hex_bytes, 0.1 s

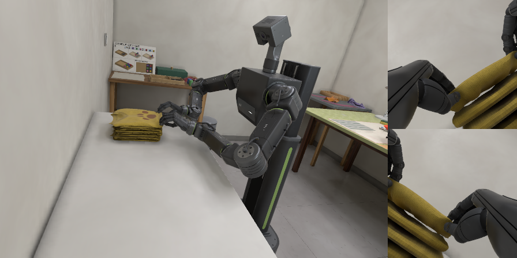R -108 388 1109, -77 45 -45, -41 -89 -18, 0, tips 14 38 102, 17 50 107, 3 48 105, -11 41 102, -23 42 92. L -82 387 982, -89 45 10, 46 89 0, 0, tips 15 -40 101, 13 -52 106, 4 -49 105, -11 -45 102, -23 -46 92. Base. Camera 472, 6 37 93, 99 -15 0

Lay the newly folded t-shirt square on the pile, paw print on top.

800800800800800800FFF800800800800800800800800800800800800800800800800800800800800800FFF7FC81480E800800800800800800800800800800800800800800800
